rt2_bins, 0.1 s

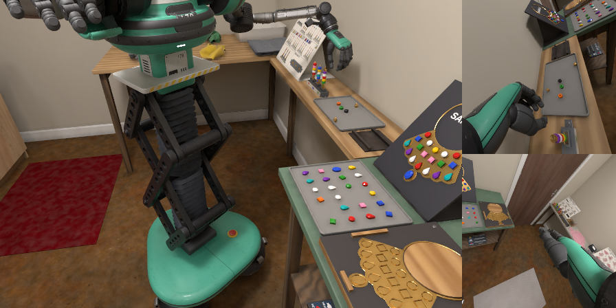R 342 -377 1263, 0 0 -100, 100 0 0, 30, tips 55 104 74, 27 143 97, 5 153 102, -18 145 97, -40 123 85. L 205 642 938, 0 0 -100, -99 15 0, 19, tips 15 -30 124, 21 -64 126, 4 -64 125, -12 -65 122, -28 -67 109. Base. Camera 799 -507 1334, -62 57 -55, 70 72 -4

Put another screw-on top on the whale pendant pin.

0 128 128 128 128 128 128 177 128 128 128 128 128 128 128 128 128 128 128 128 128 128 128 132 127 125 128 128 142 203 128 128 128 128 128 128 128 128 128 128 128 128 128 128 128 128 128 128
